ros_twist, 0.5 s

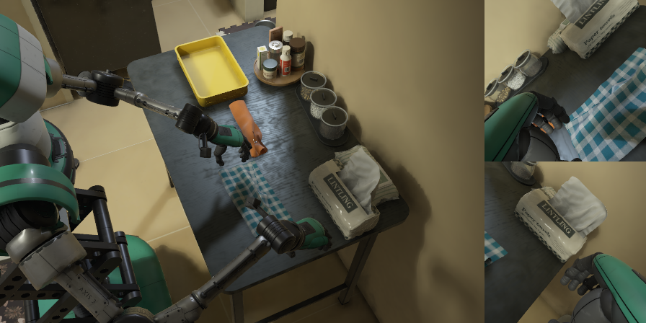R 585 -338 121, 0 -1 -100, 96 26 0, 50, tips 15 15 124, 21 79 125, 4 79 125, -13 80 122, -27 82 109. L 533 11 76, 0 1 -100, -99 10 0, 50, tips 15 -15 124, 21 -80 125, 4 -79 125, -13 -79 122, -28 -82 109. Base. Camera 278 -775 1127, 21 58 -79, 93 -37 -2

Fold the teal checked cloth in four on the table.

right_twist: {linear: {x: 0.000, y: 0.000, z: 0.000}, angular: {x: 0.00, y: 0.00, z: 0.00}}
right_gripper: {position: 0.050}
right_thumb: {thumb_x: 0.000, thumb_y: 0.000, thumb_z: 0.000}
right_index: {index_x: 0.000, index_y: 0.000, index_z: 0.000}
right_middle: {middle_x: 0.000, middle_y: 0.000, middle_z: 0.000}
right_ring: {ring_x: 0.000, ring_y: 0.000, ring_z: 0.000}
right_little: {little_x: 0.000, little_y: 0.000, little_z: 0.000}
left_twist: {linear: {x: 0.036, y: -0.204, z: -0.020}, angular: {x: 0.00, y: -0.04, z: 0.25}}
left_gripper: {position: 0.051}
left_thumb: {thumb_x: 0.000, thumb_y: 0.000, thumb_z: 0.000}
left_index: {index_x: 0.000, index_y: 0.000, index_z: 0.000}
left_middle: {middle_x: 0.000, middle_y: 0.000, middle_z: 0.000}
left_ring: {ring_x: 0.000, ring_y: 0.000, ring_z: 0.000}
left_little: {little_x: 0.000, little_y: 0.000, little_z: 0.000}
cmd_vel: {linear: {x: 0.000, y: 0.000}, angular: {z: 0.000}}
